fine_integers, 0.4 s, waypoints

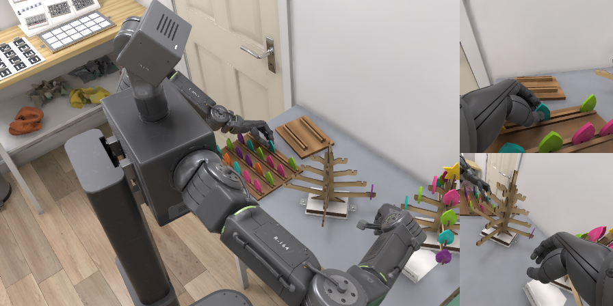R 445 -298 143, -9 28 -95, 78 61 10, 14, tips 12 28 104, 18 55 105, 4 55 105, -10 61 102, -23 63 92. L 442 217 48, 22 -63 -75, -97 -23 -9, 1, tips 11 -33 104, 18 -47 106, 4 -47 105, -10 -61 102, -23 -63 92. Base. Camera -123 -820 1139, 27 68 -69, 87 -48 -13
44474,-29840,14250,-12543,-26294,-3211,1442,1191,2774,10424,1804,5457,10529,354,5496,10541,-1049,6119,10236,-2324,6328,9206,44240,21732,4771,20395,-16644,8501,137,1128,-3342,10416,1781,-4731,10571,355,-4748,10545,-1050,-6132,10235,-2312,-6339,9201,0,0,0

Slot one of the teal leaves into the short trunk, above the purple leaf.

44489,-29840,14241,-12542,-26292,-3212,1438,1181,2778,10426,1739,5511,10533,352,5490,10544,-1047,6121,10233,-2318,6341,9206,44319,21701,5506,20401,-16640,8496,0,1188,-4194,10156,1783,-4418,10417,241,-4454,10468,-1045,-6190,10228,-2311,-6353,9201,8,-15,0
